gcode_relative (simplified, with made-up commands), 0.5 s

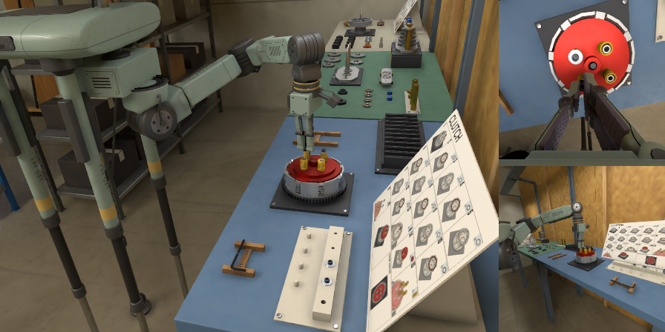R 666 20 135, 0 0 -100, -24 -97 0, 5. Base. Camera 834 -919 605, -29 82 -49, 95 29 -8

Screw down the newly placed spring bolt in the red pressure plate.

G91 G1 X1.4 Y-1.5 Z0.8 A-0.2 B-0.1 C-63.1 S5.4
